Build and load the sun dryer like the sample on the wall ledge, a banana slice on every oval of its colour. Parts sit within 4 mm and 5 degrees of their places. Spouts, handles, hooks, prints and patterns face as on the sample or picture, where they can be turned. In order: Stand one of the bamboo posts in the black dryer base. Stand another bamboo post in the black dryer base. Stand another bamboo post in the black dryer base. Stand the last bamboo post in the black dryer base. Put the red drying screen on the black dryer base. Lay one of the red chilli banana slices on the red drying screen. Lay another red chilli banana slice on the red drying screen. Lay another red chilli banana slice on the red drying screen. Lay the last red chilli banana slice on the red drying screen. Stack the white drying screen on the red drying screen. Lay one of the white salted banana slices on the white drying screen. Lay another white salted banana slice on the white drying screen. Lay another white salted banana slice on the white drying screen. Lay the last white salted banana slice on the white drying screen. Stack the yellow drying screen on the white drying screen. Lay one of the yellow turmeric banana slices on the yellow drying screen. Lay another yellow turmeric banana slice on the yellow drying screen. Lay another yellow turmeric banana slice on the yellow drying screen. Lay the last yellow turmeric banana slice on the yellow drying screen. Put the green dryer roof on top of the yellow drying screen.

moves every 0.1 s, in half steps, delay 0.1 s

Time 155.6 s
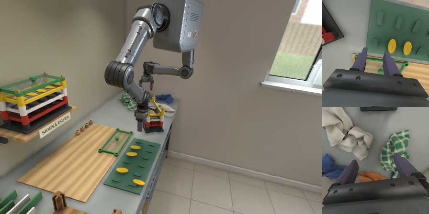C525 R482650632500600500411500455094e557587589 L484668491500600500481500402042e466557423

L481564435500474500500
L482558446500474500500
L487544464500484500500
L493530479
L496516493
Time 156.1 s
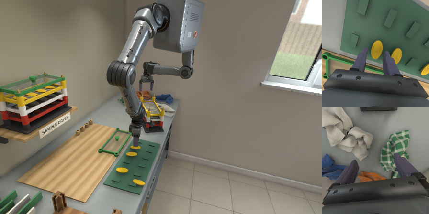C525 R482649632500600500411500455094e557587589 L480682478500600500499500400042e468557422

hold
hold
hold
L502512499
L502524499500502500500
L503522501
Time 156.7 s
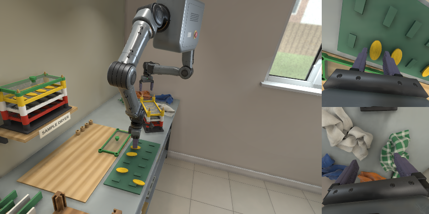C525 R482650632500600500411500455094e557587589 L480685478500600500498500400042e469559424

L501514502500500500488
L500508500
L499504498
hold
hold
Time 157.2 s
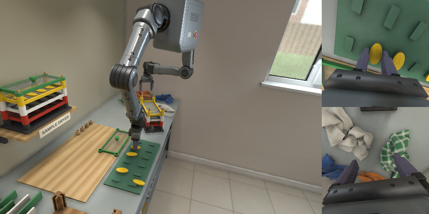C525 R482649632500600500411500455094e557587589 L480688478500600500498500400032e470560425

hold
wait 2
L499478512
L497454529500498500500
L494448556500494500500e489496501
L496452580500492500500e494514515
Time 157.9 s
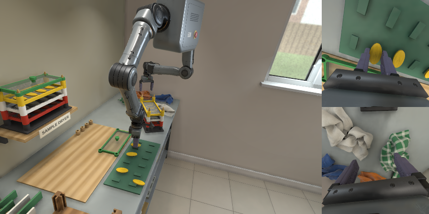C525 R482650632500600500411500455094e557587589 L480681482500600500499500400031e468559424

L494456594500492500500e503526523
L494458594500492500500
L491458592500492500500
L492458591500492500500
L495456591500492500500
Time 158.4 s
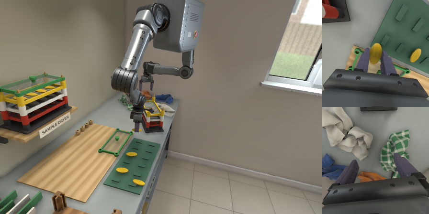C525 R482649632500600500411500455094e557587589 L478669507500600500507500400031e472568432

L498456592500494500500
L498456592500494500500
L500458593500492500500
L507462592500492500500
L514468593500492500500
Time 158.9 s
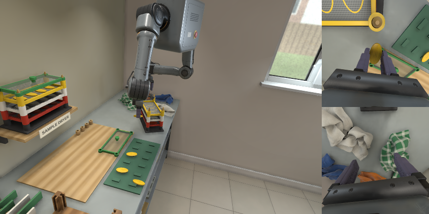C525 R482650632500600500411500455094e557587589 L478657533500600500514501401031e487581450

L517480595500492500500
L522492599500490500500
L527498599500490500500
L532500596500492500500
L534500596500492500500
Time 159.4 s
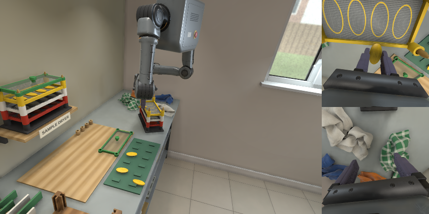C525 R482649632500600500411500455094e557587589 L484653560500600500522500403031e487588474

L533500594500492500500
L529502587503490501500
L526508573503492501500
L516516546500496500500
L507518521e491496530
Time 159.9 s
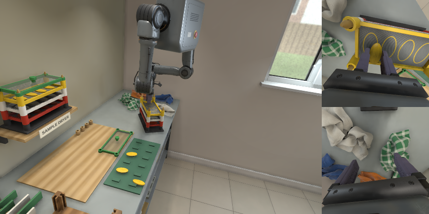C525 R482649632500600500411500455094e557587589 L492655583499600500530500405031e485588495

L501512506
hold
hold
L502500499
L500502500
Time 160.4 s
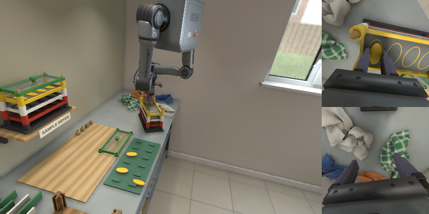C525 R482650632500600500411500455094e557587589 L492657584499600500530500405031e484587497

L500508500
L500512500
L500512500
L500508500500500500506
hold
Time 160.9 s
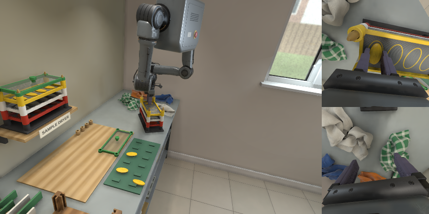C525 R482650632500600500411500455094e557587589 L492659584499600500530500405031e483587497

hold
hold
hold
hold
L497476490
L491454475
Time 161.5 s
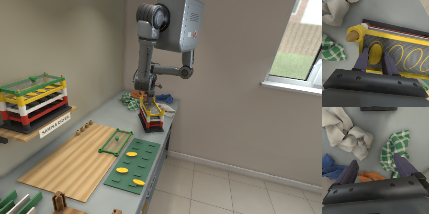C525 R482649632500600500411500455094e557587589 L492657584499600500530500405037e484587496

L481464444500502500500
L473486417500506500500
L467498402500506500500
L464504401500504500505
L466508400500504500500
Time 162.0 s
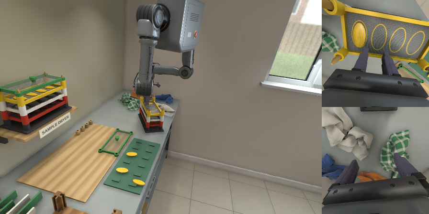C525 R482650632500600500411500455094e557587589 L485652565500600501527501404037e487587473

L469510401498504501500
L472518402498504501500
L475526404500506500500e488474423
L482530403e474470423
L485530401500504500500e467462422
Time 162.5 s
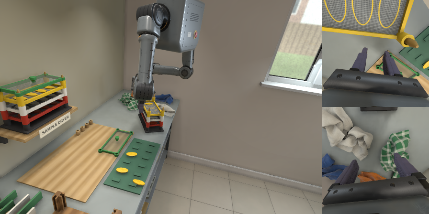C525 R482649632500600500411500455094e557587589 L477658535500600501522501402042e485581450

L489530399500504500500e460454422
L494530401500504500500e454450427
L498532401500504500500
L500532400500506500500
L502532399
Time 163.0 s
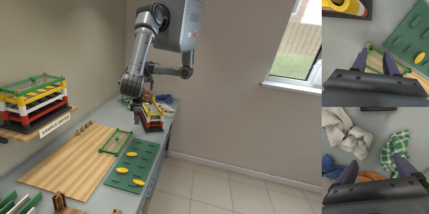C525 R482649632500600500411500455094e557588589 L476666510500600501518501402042e473566430

L503532401500504500500
L504532402499504498500
L502532403499504498500
L501530402500504500500e483458473
L501528402500506500500
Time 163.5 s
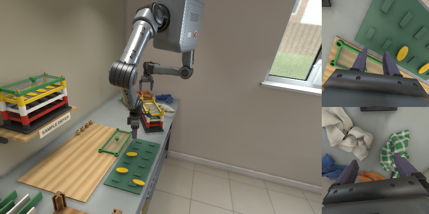C525 R482649632500600500411500455094e557587589 L476675483501600500514500401042e468554419

L501528410500506500500
L505528425500504500500
L504524448
L500520470
L501514488
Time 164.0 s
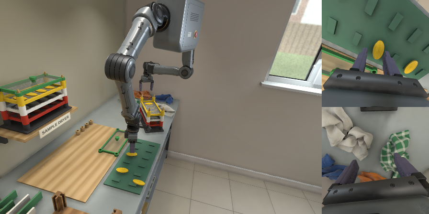C525 R482650632500600500411500455094e557587589 L477682462500600500511500401042e468549416

hold
hold
hold
L498510501
L499522503
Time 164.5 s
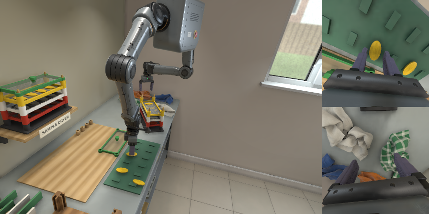C525 R482650632500600500411500455094e557587589 L477684461500600500511500401042e468551417

L501522502
L501516502500500500488
L499508498
hold
L500500500
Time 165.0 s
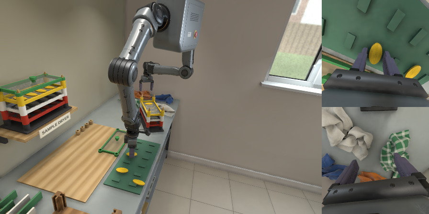C525 R482649632500600500411500455094e557587589 L477688462500600500511500401035e470553419

hold
hold
L499478514
L498456533500498500500
L498452560500496500500
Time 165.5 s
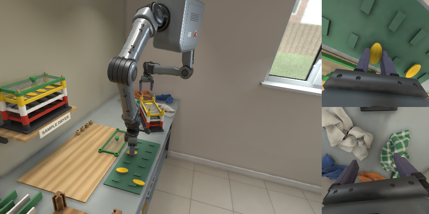C525 R482650632500600500411500455094e557587589 L476683465500600500511500401031e469551417

L501456586499496498500
L502460599500496500500e497526520
L497462599500496500500
L499462598500496500500
L497462599500496500500
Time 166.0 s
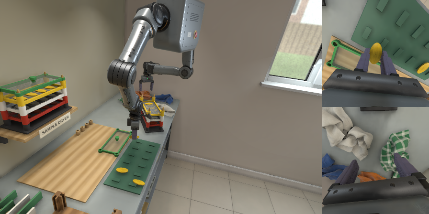C525 R482649632500600500411500455094e557587589 L476672491500600500515500401031e469558423

L499462598500496500500
L499462598500494500500
L502464599500494500500e536556558
L503464598500494500500e545558567
L505462597500494500500e558558573
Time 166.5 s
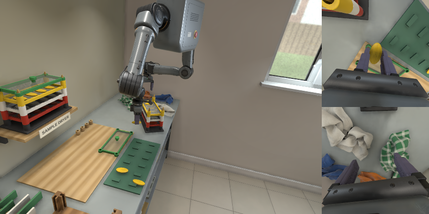C525 R482650632500600500411500455094e557587589 L476661518500600500521500402031e478573437

L511462596500496500500e562552580
L517468598500496500500e548544585
L524476599500496500500e529536587
L530486597500496500500e506530583
L541496596500494500500e490524583
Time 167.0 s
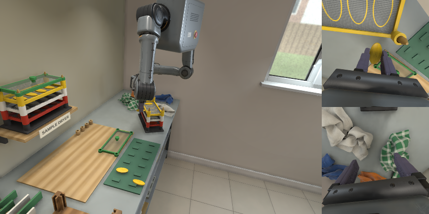C525 R482649632500600500411500455094e557587589 L483653548501600500525500403031e489584460

L546500593500494500500e486520583
L548500592500494500500e488516584
L548502583500494500500e491510580
L541506571502496499500e492506570
L525514546502498499500
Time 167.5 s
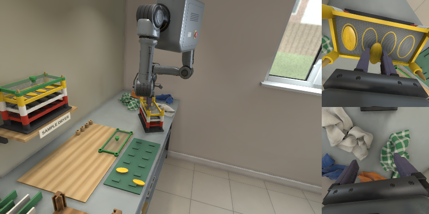C525 R482650632500600500411500455094e557587589 L494654569500600500530500405031e486588482

L512520523
L506516506
hold
hold
hold
L499506498
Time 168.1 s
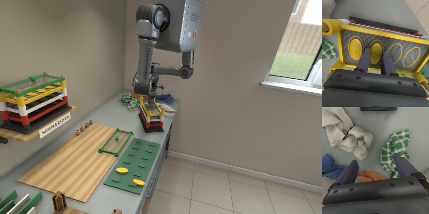C525 R482649632500600500411500455094e557587589 L496657572501600500530500405031e484588485

L499510498
L500510500
L501508502500500500506
L500504500
hold
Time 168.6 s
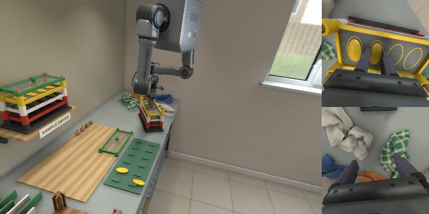C525 R482649632500600500411500455094e557587589 L496659572501600500530500405031e483588486

hold
hold
hold
L492478486
L481458469500502500500
L468470440500506500500
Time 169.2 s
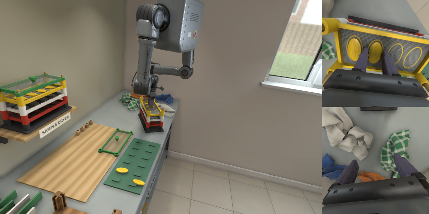C525 R482649632500600500411500455094e557587589 L495656570501600500530500405037e486588481

L454490416500508500500
L448500401500508500500
L450504400500506500500
L453510400498506501500
L457516400498508501505e489472422
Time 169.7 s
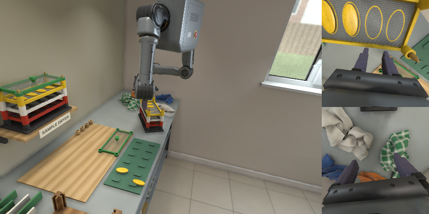C525 R482649632500600500411500455094e557587589 L482654546501600501524500403037e489584457

L467522397500508500500
L473526396500508500500
L481526394500508500500
L485526397500508500500e437440418
L488526395500506500500
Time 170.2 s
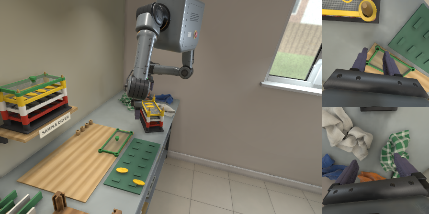C525 R482650632500600500411500455094e557587589 L474661514501600500515500401042e477570434

L490526394500506500500
L494526392500508500500
L494526392500508500500
L495526394500508500500
L496526395500508500500e476446468
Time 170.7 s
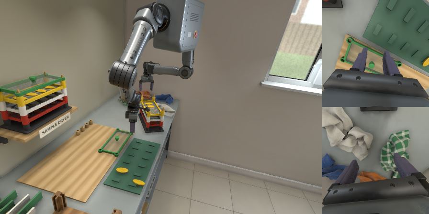C525 R482649632500600500411500455094e557587589 L472667487501600500509500400042e468552418

L495526394501508502500
L492524393499506503500
L496524393498506501500
L495526394500508500500
L494526392500508500500
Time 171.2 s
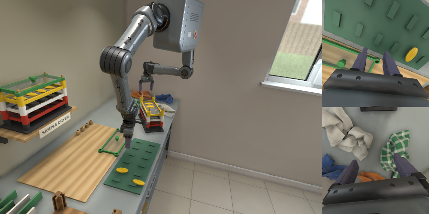C525 R482649632500600500411500455094e557587589 L471675458500600500502500400042e464541412

L495526394500508500500
L496524404500508500500
L495522416500506500500
L495522441
L498522467
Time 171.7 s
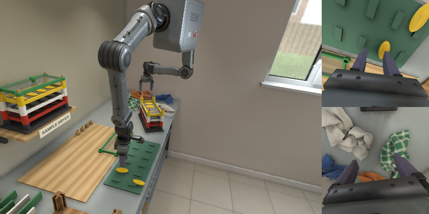C525 R482650632500600500411500455094e557587589 L469681432500600500495500400042e465539411

L501514488
L501504497
hold
hold
L500512500500502500500
L500524500500504500488
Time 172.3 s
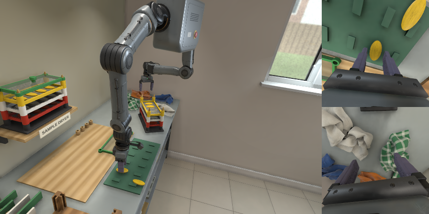C525 R482650632500600500411500455094e557587589 L469685429500600500495500400042e466541412

L501524502
L501516502
L502508499
hold
hold
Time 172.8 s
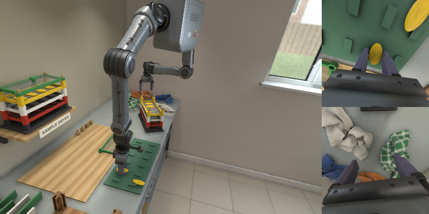C525 R482650632500600500411500455094e557587589 L469688429500600500494500400031e468544413

hold
hold
L503476514
L506452533500498500500
L512446560500496500500
L519450585500492500500e484480495
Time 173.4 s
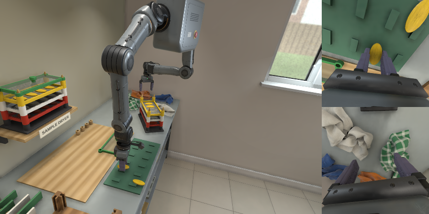C525 R481650632500600500411500455094e557587589 L471680436500600500495500400031e465539411

L526454598500492500500e488492499
L523456597500492500500
L525454596500492500500
L524454599500492500500
L521456598500492500500
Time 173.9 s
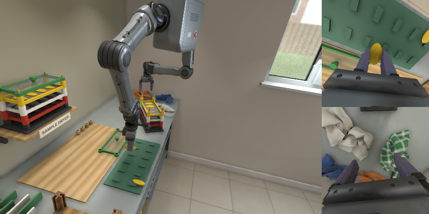C525 R482649632500600500411500455094e557587589 L477668460500600500502500400031e464539411

L518456597500492500500
L521456598500492500500
L523456597500492500500
L525454596502492499500
L523454597502494499500
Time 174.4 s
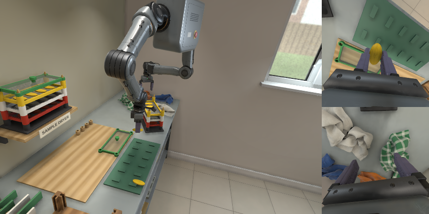C525 R482650632500600500411500455094e557587589 L483656487500600500510500401031e471550416

L523454597500492500500
L524456599500492500500
L524456599500492500500
L523458597500492500500
L522466599500492500500
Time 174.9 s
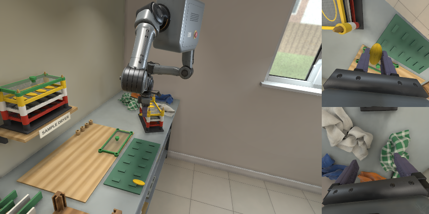C525 R482650632500600500411500455094e557587589 L489643514500600500518500402031e483567429

L524480603500492500500
L526492607500492500500
L526504607500492500500
L525526600500492500500
L522548591500492500500
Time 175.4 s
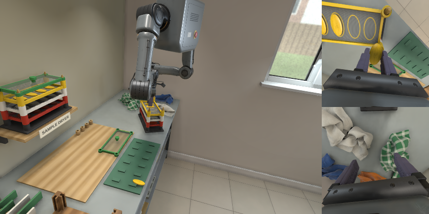C525 R482649632500600500411500455094e557587589 L497642546500600500526500403031e485583456

L517560573500492500500
L513560557502494499500
L507550535
L501536515
L500520504
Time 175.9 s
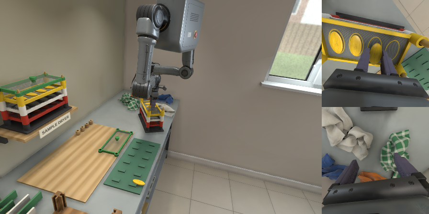C525 R482649632500600500411500455094e557587589 L500656559500600500530500405031e484587471

hold
hold
hold
hold
L502508499
L502514499
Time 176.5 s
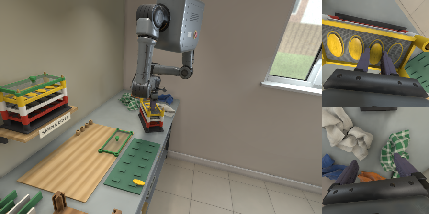C525 R482649632500600500411500455094e557587589 L500658559500600500530500405031e484587472

L502512499
L500506500500498500506
L500504500
hold
hold
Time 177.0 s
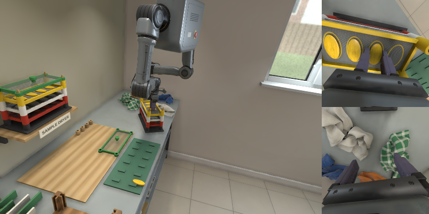C525 R482649632500600500411500455094e557587589 L500660559500600500531500405035e484587472

hold
hold
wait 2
L494472494
L482446484500498500500
L459446463498490501500
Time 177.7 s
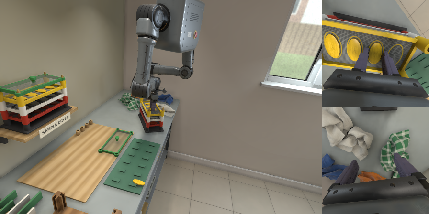C525 R482649632500600500411500455094e557587589 L498654558500600500531500405037e484587469

L440458439496482502500
L432470421495480503500
L434482413495480503500e523474424
L446500409495480503500e523468424
L461516403495480503536e518464424
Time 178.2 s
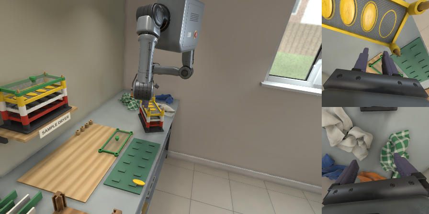C525 R482649632500600500411500455094e557587589 L483647539499600497546498411037e490580449

L475526400496480502500e505458422
L488532395496482502500e494452421
L501530393496482505500e481446424
L505530392496480505500
L510530397496480505500
